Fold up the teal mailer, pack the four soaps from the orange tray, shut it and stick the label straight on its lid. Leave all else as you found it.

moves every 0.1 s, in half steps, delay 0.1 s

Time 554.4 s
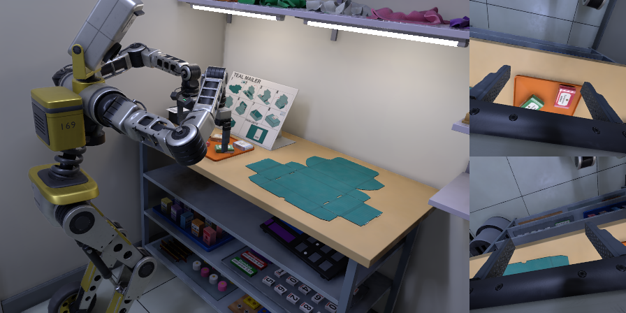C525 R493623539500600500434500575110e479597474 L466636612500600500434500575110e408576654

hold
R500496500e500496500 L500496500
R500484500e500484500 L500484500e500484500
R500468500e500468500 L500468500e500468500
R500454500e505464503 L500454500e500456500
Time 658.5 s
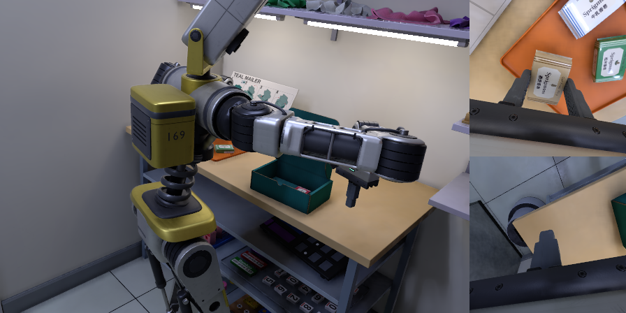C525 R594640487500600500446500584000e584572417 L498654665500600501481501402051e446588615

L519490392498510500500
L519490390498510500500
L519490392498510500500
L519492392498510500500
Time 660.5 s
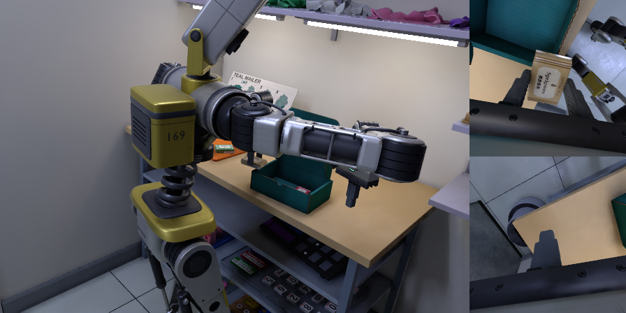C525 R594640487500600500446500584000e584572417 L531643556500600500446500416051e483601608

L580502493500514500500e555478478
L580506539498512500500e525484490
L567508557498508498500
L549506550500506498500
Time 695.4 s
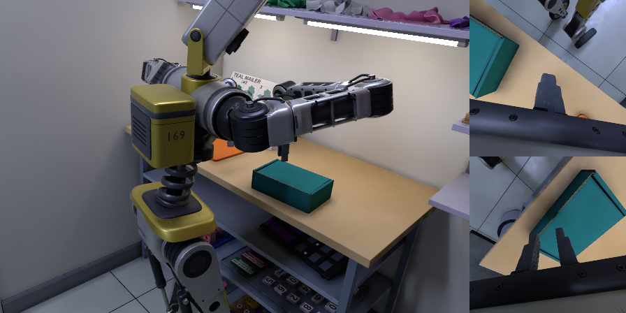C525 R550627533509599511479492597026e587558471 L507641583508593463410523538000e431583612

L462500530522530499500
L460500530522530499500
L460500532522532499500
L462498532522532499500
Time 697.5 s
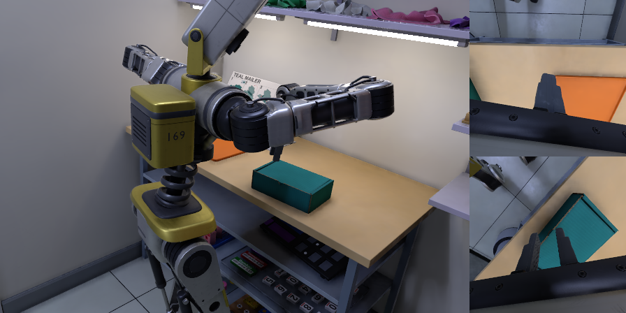C525 R542628536489598515479483596026e588559470 L488640598500600500446500584000e417571606

R447484540519502546500e507516489
R450474549525506547500e507520489
R460464560529512548500e508520485
R472454571533518550500e506520487
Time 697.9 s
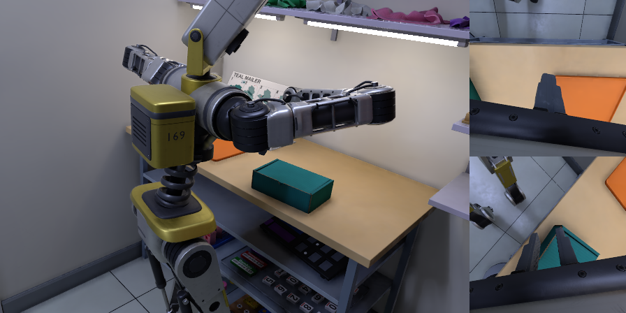C525 R531625544459587528489465593026e589562468 L488640598500600500446500584000e417571606

R493446580537524547500e508522483
R516438587541532545500e506520485
R545436591542542541500e507522481
R575440588541552535500e506524483
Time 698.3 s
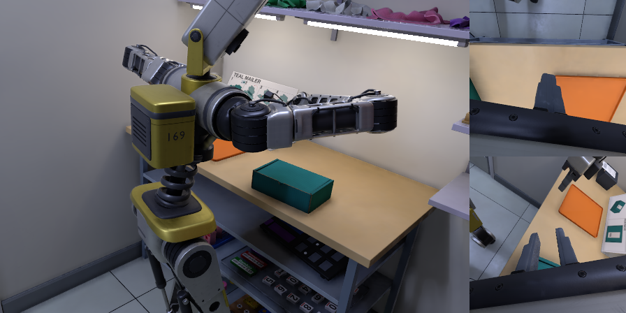C525 R529614561441558556520443580026e590566466 L488640598500600500446500584000e417571606

R606450582540560529500e504524483
R635462570535566521500
R661476552528572514500e504524483
R676490530521576509500e504524483
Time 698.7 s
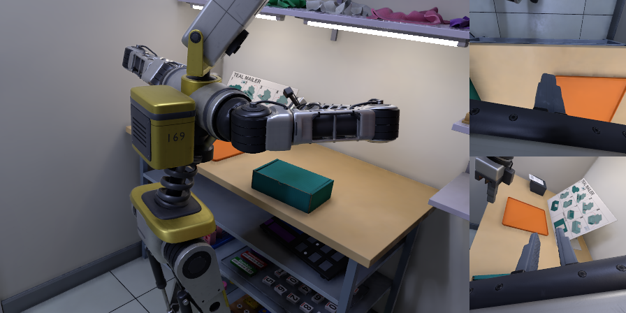C525 R550603578463526589560433545026e591571462 L488640598500600500446500584000e417572606

R684510504513580504500e502526486
R685524480506580499500e502524484
R680534457497580496500e502520484
R667544436491578493500e500522488
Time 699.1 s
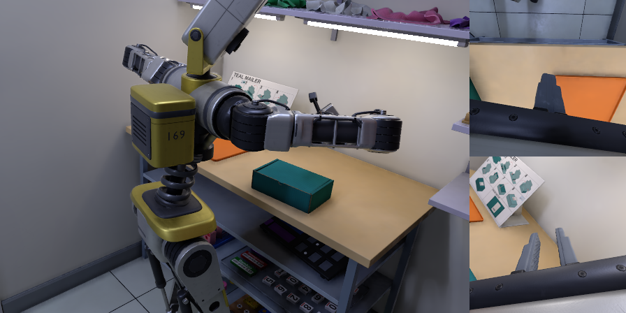C525 R588604580517515597574433498026e591576458 L488640598500600500446500584000e417571606

R652548418485574492500e500516488
R632550405479568493500e500514486
R612552395475562495500e500514486
R592550392473558496500e500514484
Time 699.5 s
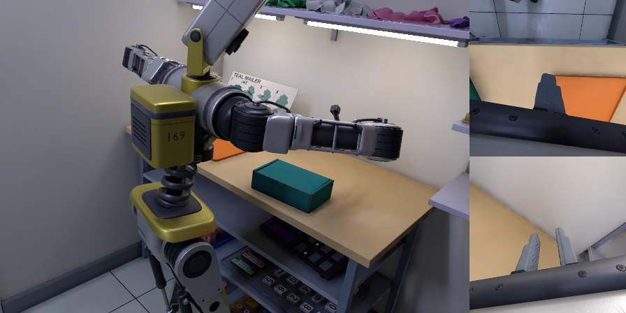C525 R621614564565522573561427468026e591580455 L488640598500600500446500584000e417571606

R574544395471552498500e499516492
R554542399472546500500e499514492
R541536407474540500500e499510492
R531530417476534501500e499510494
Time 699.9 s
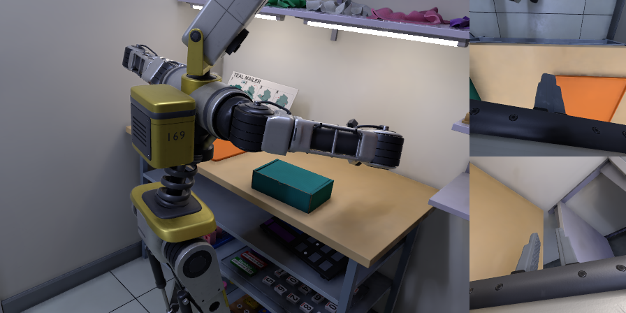C525 R637624542587532538546419463026e591583453 L488640598500600500446500584000e417571606

R520524430480528503500e499508494
R513518446484522502500e499506496
R509512460488516502500
R505508475492510501500
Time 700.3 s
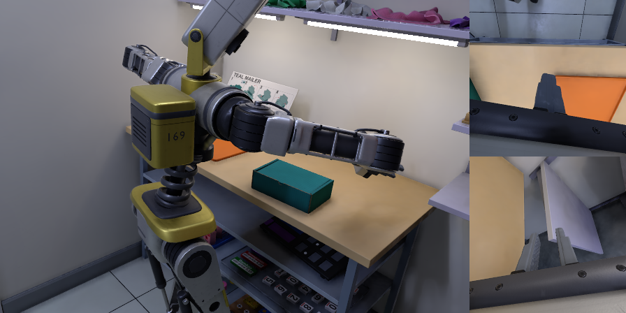C525 R642630526592537514540414467026e591585451 L488640598500600500446500584000e417571606

R503502490
hold
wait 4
R500500502
hold
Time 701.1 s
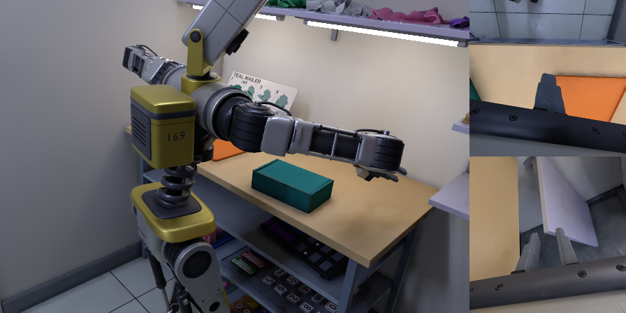C525 R643631523592538508539413468026e591585451 L488640598500600500446500584000e417571606

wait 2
B499500503
B497500510
B495500520
R498498502 L498500500 B492500530
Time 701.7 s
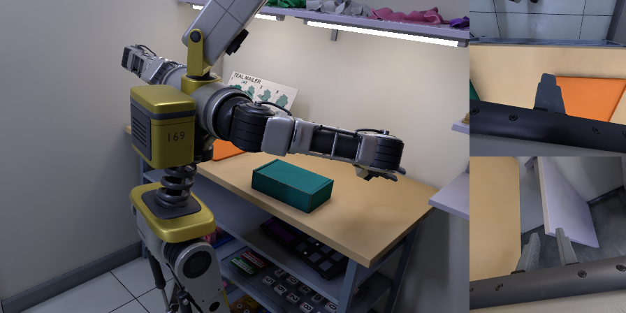C525 R642631525592538509539413469026e591585452 L486640598500600500445500584000e415571605

B490500539
B488499547
R498500500 L498500500 B486499555
B483499562
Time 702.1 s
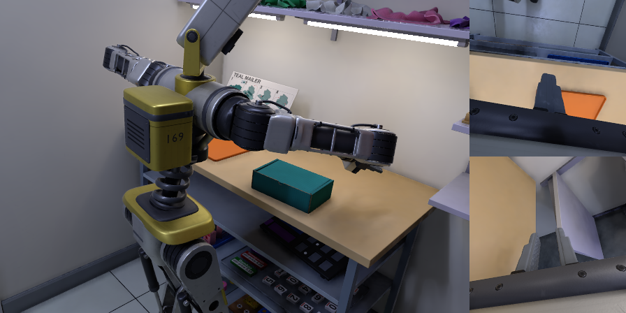C525 R634631541590538519542413473026e591585463 L471640596500600500436500577000e400571595

R498500502 L498500498 B482499568
L498500498 B481499573
B480499577
B479498580
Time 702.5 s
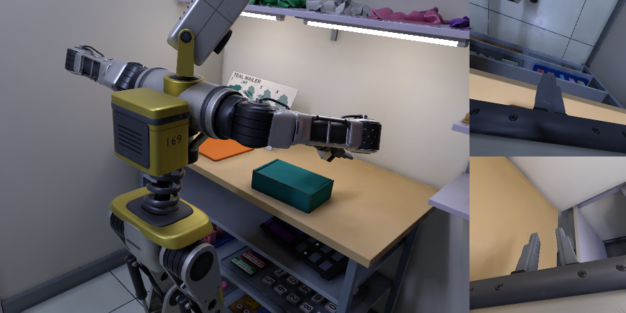C525 R615631566585538537547413482026e588585482 L444640588500600500422500563000e374571573

B478498582
B478498583
L500500500 B478499583
R498500500 B479499582
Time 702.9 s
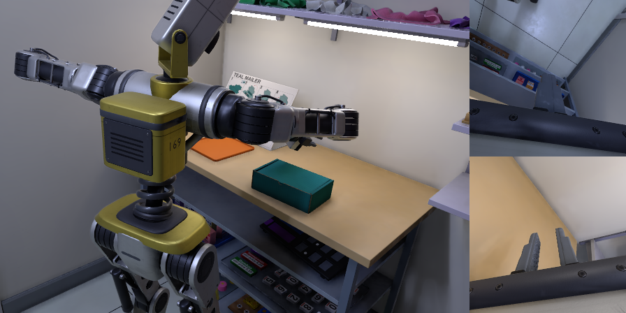C525 R585631591574538556550413494026e580585503 L414640571500600500410500543000e350571540

B480498579
B480498575
R502500500 B481499570
B483499564
